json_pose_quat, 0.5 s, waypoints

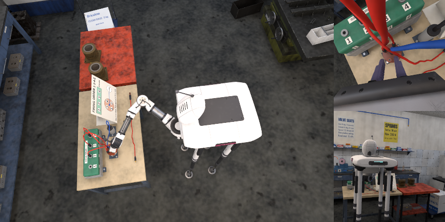R 808 14 203, 43 -12 -89, -26 -97 1, 26. Base. Camera 352 579 2018, -2 -42 -91, -99 12 -3
{"arm": {"position": [0.808, 0.014, 0.203], "rotation": [0.033, 0.965, -0.127, 0.229], "gripper": 0.026}, "base": [0.000, 0.000, 0.000]}

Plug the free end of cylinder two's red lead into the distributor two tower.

{"arm": {"position": [0.697, -0.064, 0.187], "rotation": [-0.014, 0.991, 0.117, 0.060]}}
